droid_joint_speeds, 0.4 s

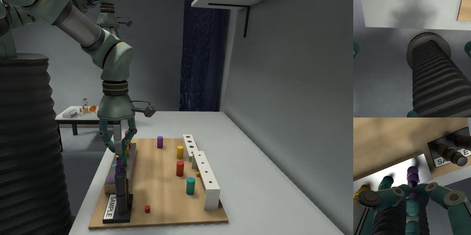R joints 16 103 -48 118 105 -66 -146, 271 -521 129, 0 0 -100, -99 -11 0, 7, tips 0 -10 146, 10 7 146, -10 7 146. L joints 106 10 -85 92 -114 119 -46, 452 -25 360, 0 0 -100, 0 -100 0, 142, tips 0 82 147, 71 -41 147, -71 -41 147. Torso joints 481. Base. Camera 76 -1011 400, 58 74 -33, 79 -61 4

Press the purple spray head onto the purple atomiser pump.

[-0.02, -0.05, -0.02, -0.02, -0.07, 0.03, 0.02, 1.00, 0.000, 0.000, 0.000, 0.000, 0.000, 0.000, 0.000, 0.000, 0.000, 0.00, 0.00, 0.00, 0.00, 0.00, 0.00, 0.00, 0.00, 0.000, 0.000, 0.000, 0.000, 0.000, 0.000, 0.000, 0.000, 0.000, 0.000, 0.000, 0.000, 0.000]
